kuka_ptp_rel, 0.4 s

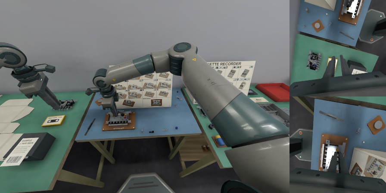R joints 99 -5 -105 91 -81 75 4, 509 155 57, 0 0 -100, 100 -1 0, 7. L joints 127 69 -121 115 -78 88 -25, 496 431 171, 0 0 -100, -92 -40 0, 20. Torso joints 630. Base. Camera 135 -4 559, 71 -5 -70, -7 -100 0

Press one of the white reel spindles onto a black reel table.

R: PTP_REL {A1 0.65, A2 0.16, A3 0.55, A4 0.28, A5 0.54, A6 0.48, A7 0.05}
R: GRIP(0.3)
L: PTP_REL {A1 0.09, A2 0.05, A3 0.03, A4 0.13, A5 0.01, A6 0.07, A7 0.09}
